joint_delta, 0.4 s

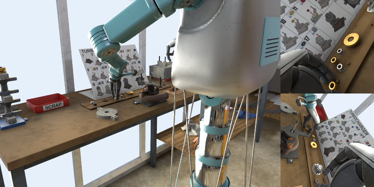R joints 19 46 -20 123 57 -76 -5, 404 -216 202, 0 0 -100, 71 70 0, 11, tips 15 29 124, 15 65 125, 6 44 75. L joints 56 30 -90 78 30 -40 53, 516 124 27, 0 0 -100, -93 36 1, 24, tips 15 -27 125, 24 -66 126, 6 -66 125. Torso joints 455. Base. Camera -413 838 406, 69 -66 -30, -69 -72 0

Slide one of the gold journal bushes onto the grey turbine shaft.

R500500500500500500500501t500501500i500499500m500500499 L496497501494496504501483t500491499i500511499m500508500 B500500500
